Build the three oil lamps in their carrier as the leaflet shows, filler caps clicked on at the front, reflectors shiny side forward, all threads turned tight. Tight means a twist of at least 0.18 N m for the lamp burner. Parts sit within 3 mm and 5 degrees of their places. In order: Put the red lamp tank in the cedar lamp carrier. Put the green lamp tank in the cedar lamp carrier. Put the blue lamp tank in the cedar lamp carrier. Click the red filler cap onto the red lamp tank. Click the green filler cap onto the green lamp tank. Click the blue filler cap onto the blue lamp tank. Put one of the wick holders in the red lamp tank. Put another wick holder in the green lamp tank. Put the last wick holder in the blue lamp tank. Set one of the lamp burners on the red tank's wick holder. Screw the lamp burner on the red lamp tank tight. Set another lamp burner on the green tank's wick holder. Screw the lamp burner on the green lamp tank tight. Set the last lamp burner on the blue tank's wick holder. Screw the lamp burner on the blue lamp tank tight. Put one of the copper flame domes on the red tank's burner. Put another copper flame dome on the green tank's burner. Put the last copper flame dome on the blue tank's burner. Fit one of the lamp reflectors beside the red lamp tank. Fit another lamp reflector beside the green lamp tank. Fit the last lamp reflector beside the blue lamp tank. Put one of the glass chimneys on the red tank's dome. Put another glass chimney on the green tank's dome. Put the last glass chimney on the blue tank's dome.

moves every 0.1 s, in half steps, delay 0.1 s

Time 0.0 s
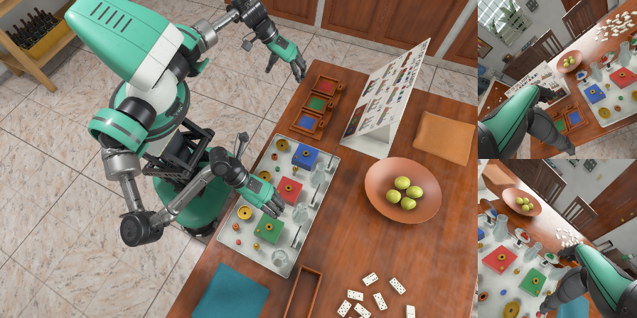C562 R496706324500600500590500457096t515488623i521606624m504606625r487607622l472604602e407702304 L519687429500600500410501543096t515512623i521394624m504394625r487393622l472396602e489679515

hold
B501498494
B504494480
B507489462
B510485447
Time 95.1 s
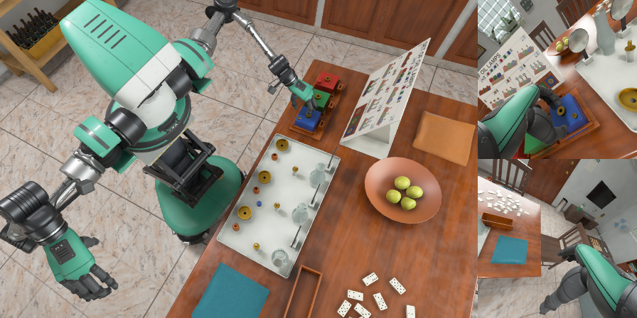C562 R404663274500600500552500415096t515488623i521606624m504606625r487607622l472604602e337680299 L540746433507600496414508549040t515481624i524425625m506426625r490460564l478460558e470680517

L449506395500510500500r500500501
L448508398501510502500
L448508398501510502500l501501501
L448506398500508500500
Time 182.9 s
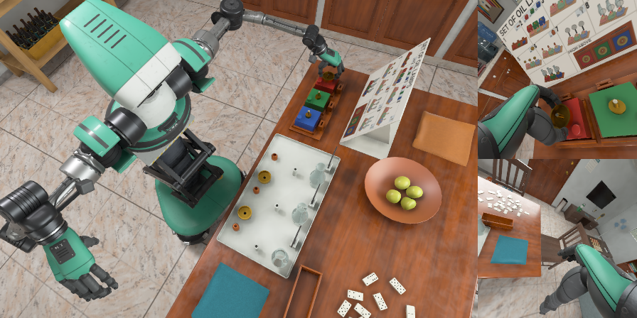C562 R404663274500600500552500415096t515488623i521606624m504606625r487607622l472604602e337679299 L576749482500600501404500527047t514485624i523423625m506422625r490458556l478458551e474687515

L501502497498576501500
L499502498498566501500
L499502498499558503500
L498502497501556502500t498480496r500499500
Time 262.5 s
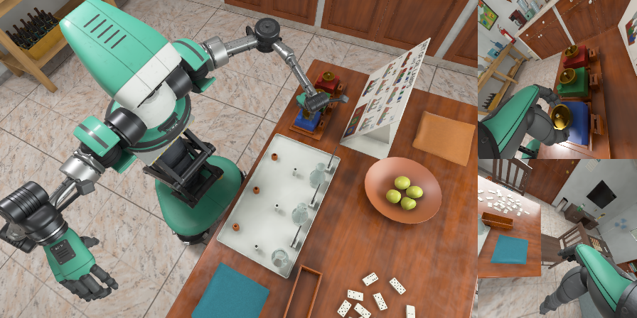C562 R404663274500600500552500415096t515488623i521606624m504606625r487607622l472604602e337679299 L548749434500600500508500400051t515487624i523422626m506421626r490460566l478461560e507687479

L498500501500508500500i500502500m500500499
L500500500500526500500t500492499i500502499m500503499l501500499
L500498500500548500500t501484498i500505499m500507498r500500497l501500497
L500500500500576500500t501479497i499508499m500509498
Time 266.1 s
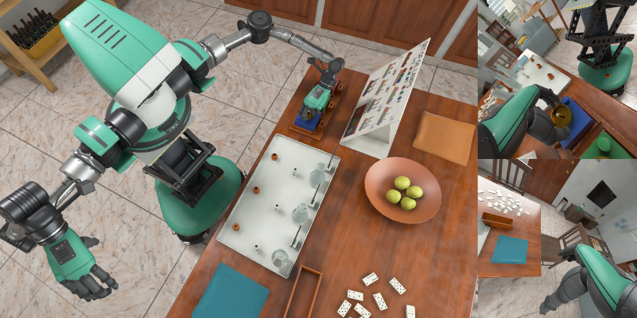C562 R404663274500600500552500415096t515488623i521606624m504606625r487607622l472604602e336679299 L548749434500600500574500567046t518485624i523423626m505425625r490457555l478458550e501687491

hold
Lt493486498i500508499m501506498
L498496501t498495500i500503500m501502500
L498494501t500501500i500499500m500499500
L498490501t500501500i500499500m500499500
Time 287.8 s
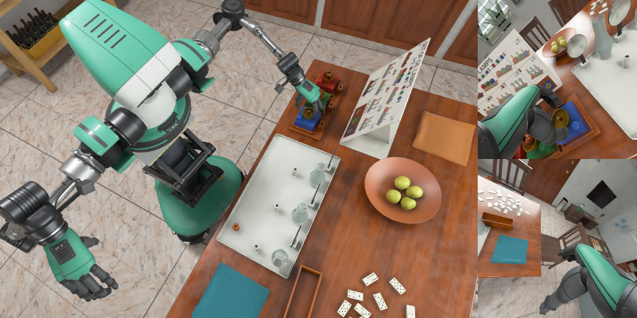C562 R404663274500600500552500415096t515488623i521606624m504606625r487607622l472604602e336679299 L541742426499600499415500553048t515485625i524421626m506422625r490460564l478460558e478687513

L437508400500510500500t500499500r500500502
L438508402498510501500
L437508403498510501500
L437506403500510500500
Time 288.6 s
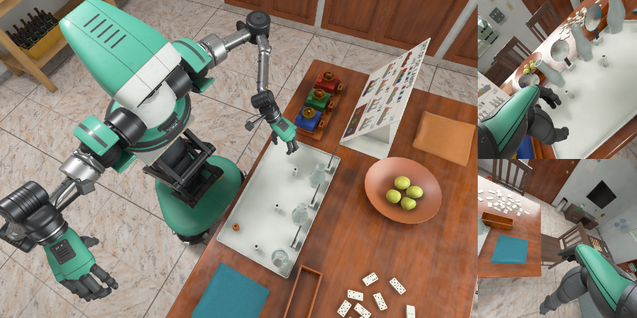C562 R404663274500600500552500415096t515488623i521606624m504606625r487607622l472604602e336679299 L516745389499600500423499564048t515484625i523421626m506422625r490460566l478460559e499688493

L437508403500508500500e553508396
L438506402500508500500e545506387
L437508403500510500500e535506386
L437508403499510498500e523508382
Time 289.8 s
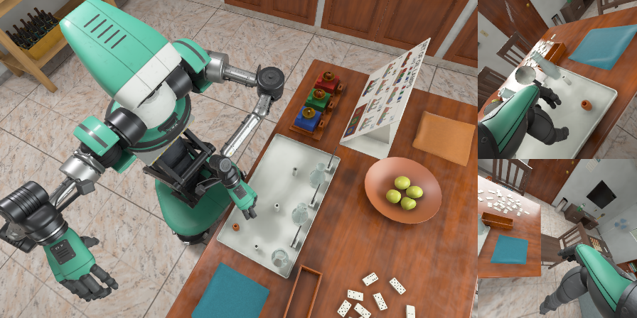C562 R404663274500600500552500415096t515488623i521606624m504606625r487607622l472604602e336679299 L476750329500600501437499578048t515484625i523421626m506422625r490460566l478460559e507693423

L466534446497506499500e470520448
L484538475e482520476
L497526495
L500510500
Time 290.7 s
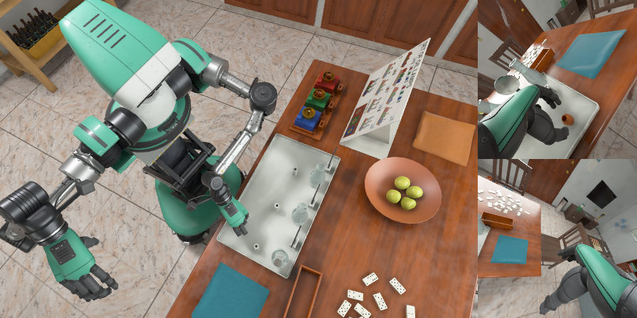C562 R404663274500600500552500415096t515488623i521606624m504606625r487607622l472604602e336679299 L469757319500600500440500580048t515484625i524421626m506422625r490460566l478460559e500697411

L501512502t500495500i500505500m500505500
L501526502
L499532503t500495500i500505500m500505500
L498528501500502500500t500495500i500506500m500505500
L498522501t500495500i500506500m500505500
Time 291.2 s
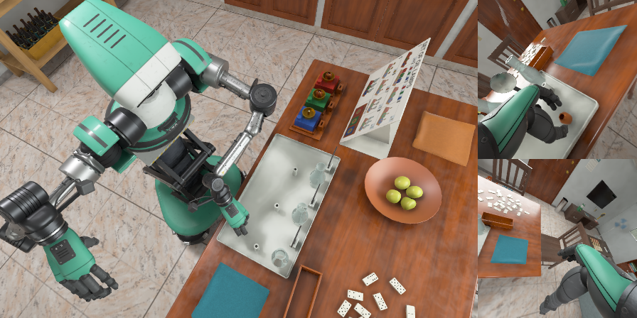C562 R404663274500600500552500415096t515488623i521606624m504606625r487607622l472604602e336679299 L470761320500600500440500580038t515480625i523426626m506427625r490460566l478460559e500699411

L500514500t500495500i500506500m500505500
Lt500495500i500506500m500505500
Lt500495500i500506500m500505500
Lt500495500i500506500m500505500
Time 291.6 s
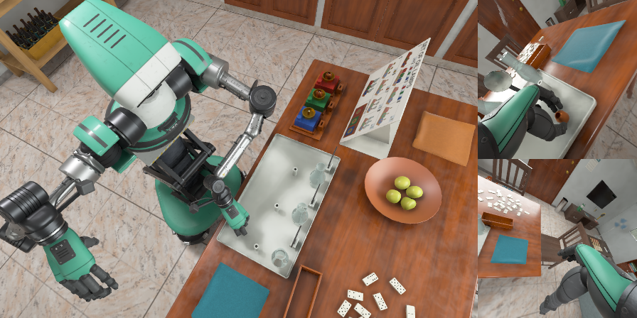C562 R404663274500600500552500415096t515488623i521606624m504606625r487607622l472604602e336679299 L469765320500600500440500580024t515473625i524435626m506434625r490460566l478460559e500701411

Lt500495500i500506500m500505500
Lt500499499i500502499m500501499
Lt500494498i500503499m500502499
Lt501489497i499504498m500503498r500500497l500500498
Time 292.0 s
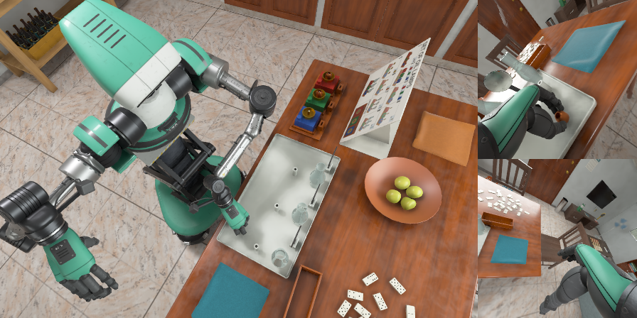C562 R404663274500600500552500415096t515488623i521606624m504606625r487607622l472604602e336679299 L469765320500600500440500580020t515473625i524438626m506437625r490460566l478460559e500701411

Lt501488497i499505498m500504498l501500497
Li499506498m500505498r500500497
Lr500500497l501499498
Ll500500498
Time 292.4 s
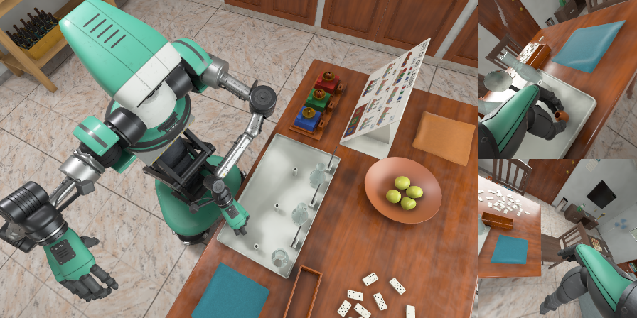C562 R404663274500600500552500415096t515488623i521606624m504606625r487607622l472604602e336679299 L469765320500600500440500580018t515470624i524438625m506437625r490460562l479460556e500701411

L500496500r500500497l500500498
L501492502
L507478512500498500500r500499497l500499498
L516468525e519478523
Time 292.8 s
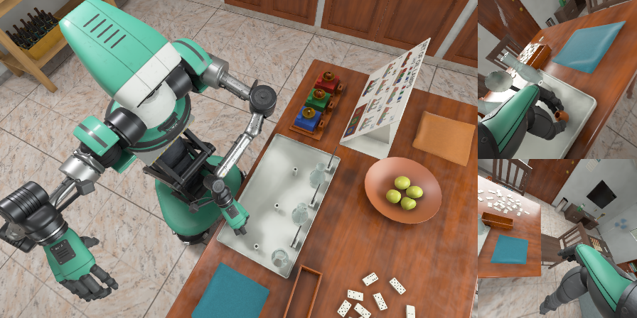C562 R404663274500600500552500415096t515488623i521606624m504606625r487607622l472604602e336679299 L470764320500600500440500580018t515470624i524438625m506437625r490460559l479460554e500701411

L534462550500496500500e532472548
L548464574501494502500r500499498l500499498e539474574
L560468588501492502500e540478593
L561474594500494500500e534478599
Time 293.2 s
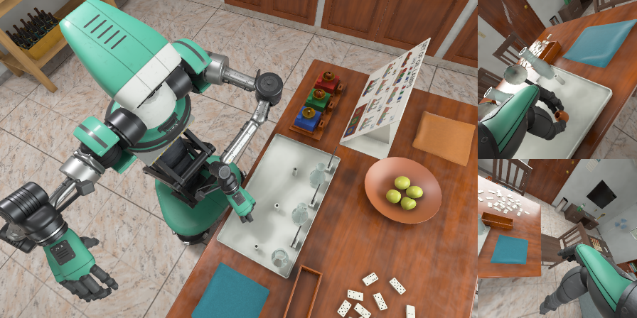C562 R404663274500600500552500415096t515488623i521606624m504606625r487607622l472604602e336679299 L479755333500600500437500578018t515470624i524438625m506437625r490458557l478458551e508695425

L561478594502494499500r499499499
L561480594503492501500
L563478593501492502500
L564478595501492502500e500482613
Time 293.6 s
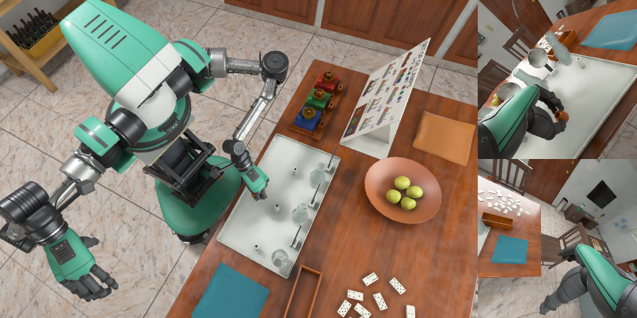C562 R404663274500600500552500415096t515488623i521606624m504606625r487607622l472604602e337679299 L492751352500600499433500574018t515470624i524438625m506437625r490458556l478458551e513692447

L562478596502494499500e491480614
L562478596502494499500e481482613
L561480594501494502500e471488612
L563480593501492502500e463490606
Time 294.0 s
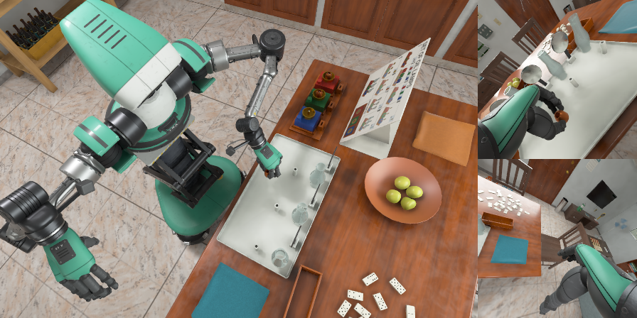C562 R404663274500600500552500415096t515488623i521606624m504606625r487607622l472604602e337679299 L505747371500600500430500571018t515470624i524438625m506437625r490458556l478458551e510688471

L563478593500492500500e454490607
L561478594502492499500
L560478592502492499500
L562478591500492500500
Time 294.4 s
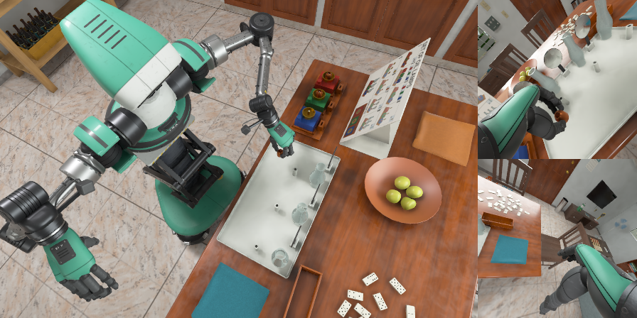C562 R404663274500600500552500415096t515488623i521606624m504606625r487607622l472604602e337679299 L518743390500600500426500567018t515470624i524438625m506437625r490458556l478458551e500687492

L563480593501494502500
L563480593501494502500
L561478594500492500500
L561478594500492500500
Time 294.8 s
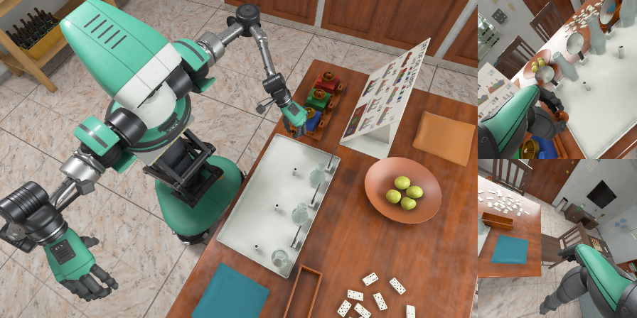C562 R404663274500600500552500415096t515488623i521606624m504606625r487607622l472604602e337679299 L531738409500600500423500564018t515470624i524438625m506437625r490458556l478458551e487687506

L561480594502492499500t502490497r500499500
L562484591502492499500
L559492586500494500500e464508525
L551502577500494500500
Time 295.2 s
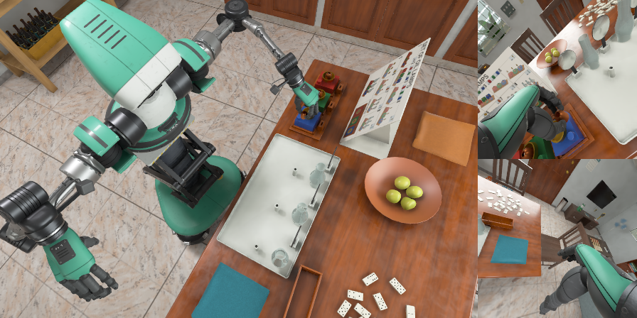C562 R404663274500600500552500415096t515488623i521606624m504606625r487607622l472604602e336679299 L544735427500600500420500560018t516470624i524438625m506437625r490457556l478458551e478687513

L532518551
L515530524
L503522505
hold
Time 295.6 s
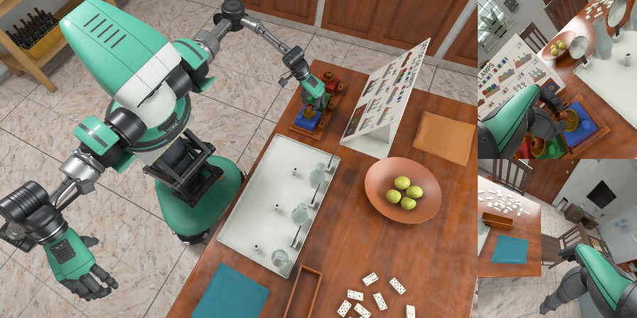C562 R404663274500600500552500415096t515488623i521606624m504606625r487607622l472604602e336679299 L548739434500600500419500558018t516470624i524438625m506437625r490457556l478458551e476688514

L500500500
hold
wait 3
L497506499
L496512500
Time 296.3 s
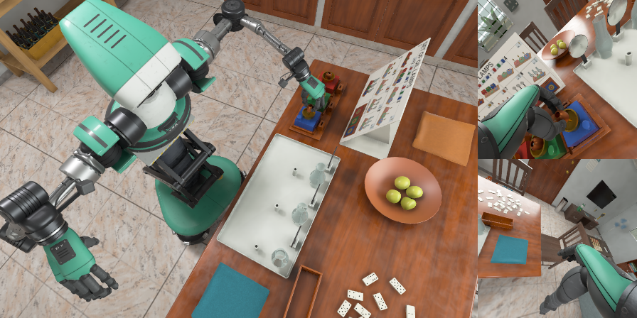C562 R404663274500600500552500415096t515488623i521606624m504606625r487607622l472604602e336679299 L548740434500600500419500558018t516470624i524438625m506437625r490457556l478458551e476688514

L497516502
L498514501501500497500
L500514500
L500516500
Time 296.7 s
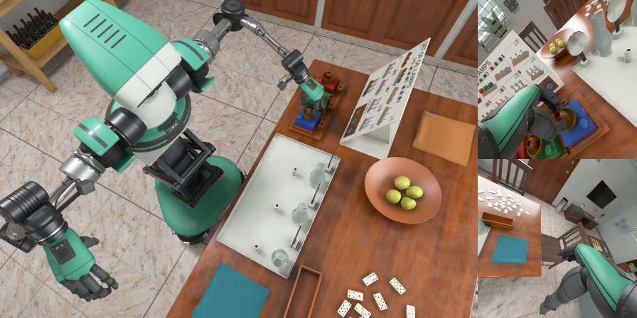C562 R404663274500600500552500415096t515488623i521606624m504606625r487607622l472604602e336679299 L548743434501600500419501558018t516470624i524438625m506437625r490457556l478458551e475688514

L500516500
L500516500
L500512500
L500510500
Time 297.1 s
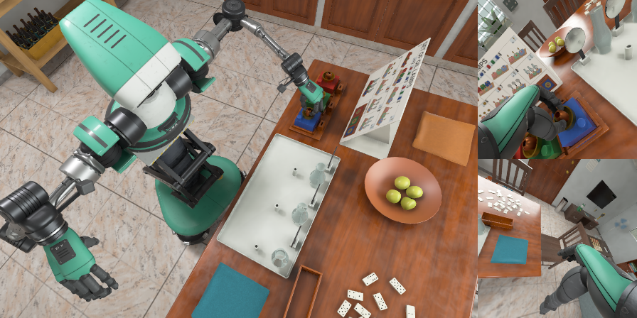C562 R404663274500600500552500415096t515488623i521606624m504606625r487607622l472604602e336679299 L548746434501600500419501558018t516470624i524438625m506437625r490457556l478458551e476688514

hold
hold
hold
Lt500495499i499503499m500502499
L500498500t500501500i500501500m500501500
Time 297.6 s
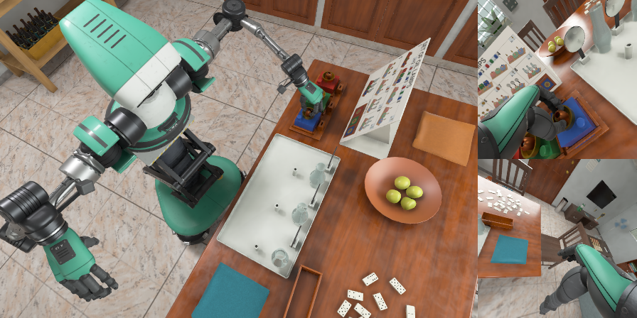C562 R404663274500600500552500415096t515488623i521606624m504606625r487607622l472604602e336679299 L548747434501600500419501558019t516471624i524438625m506437625r490457556l478458551e476688514

L500496500i500499500m500499500
L500492500t500501500i500498500m500498500
L499476498t500501500i500497500m500497500
L502460492t500502500i500497500m500497500
L509446469497498499500t500505500i500493500m500494500r500502503l501502502
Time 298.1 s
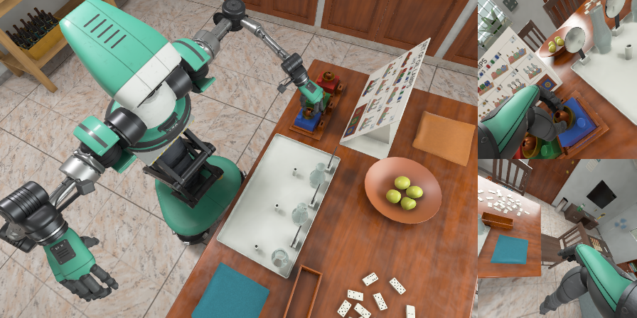C562 R404663274500600500552500415096t515488623i521606624m504606625r487607622l472604602e336679299 L548745434501600500419501558022t515473624i524436625m506435625r490457556l478458551e476688514

L516442443499496498500r500503504l501502503
L523448420498496497500r500502507l501502506
L527460408497494495500
L526470401497494495500r500500504
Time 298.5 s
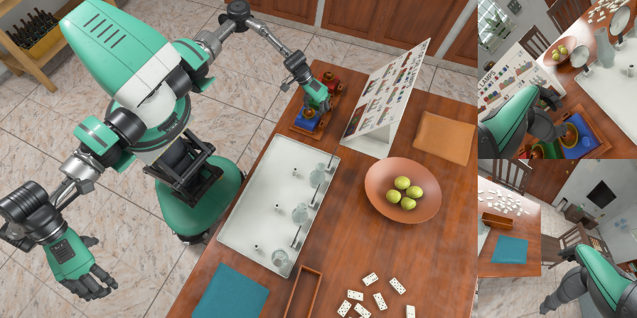C562 R404663274500600500552500415096t515488623i521606624m504606625r487607622l472604602e336679299 L551734424502600499418502557033t515477624i524429625m506429625r490460560l479460555e483687509

L526476401497494495500r500500502l500500502
L527478400497494495500i499500500r500500502l500500502
L527478400497494495500r500500502e561488424
L527478400497494495500
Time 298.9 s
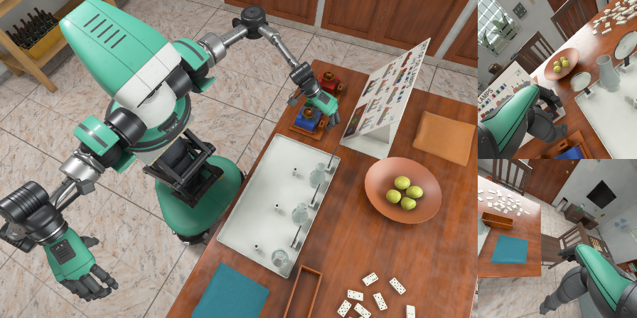C562 R404663274500600500552500415096t515488623i521606624m504606625r487607622l472604602e336679299 L557728401505600497415506552034t515478624i524429625m506429625r490460565l479461559e500685491

L527480403497496492500
L522486411497496495500
L520492426497496495500
L512506455
